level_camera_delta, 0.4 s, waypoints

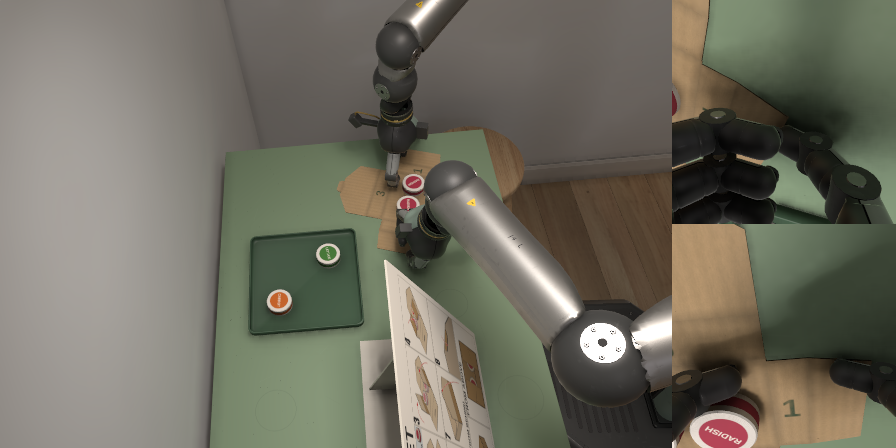R 71 951 788, 6 100 -1, 28 -1 96, 52, tips 0 -35 131, 23 103 129, 0 35 133, -23 101 131. L 80 936 575, -19 95 23, 5 25 -97, 0, tips 0 2 146, 23 -11 108, 0 -11 108, -23 -11 108. Camera 955, -5 82 57, 100 6 0

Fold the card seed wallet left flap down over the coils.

R501506500500500499501t500499502i500500500m500499501r500502498 L498497498500500500500t500498499i500500501m500500500r500500501
